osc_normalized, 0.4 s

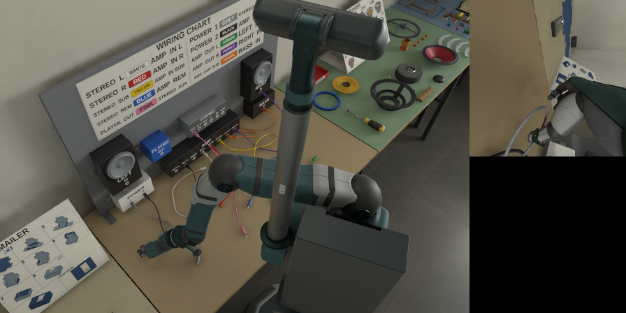R -73 613 41, 38 59 -71, -84 54 0, 52, tips 15 1 124, 15 93 126, 6 44 74. Base. Camera -579 94 1326, 60 23 -77, 36 -93 0

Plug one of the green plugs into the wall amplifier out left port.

[-0.005, -0.010, 0.106, 0.000, 0.000, 0.000, 0.09, 0.005, 0.049, -0.036, 0.006, -0.053, -0.050, 0.000, 0.000, 0.000, 0.000, 0.000, 0.000]
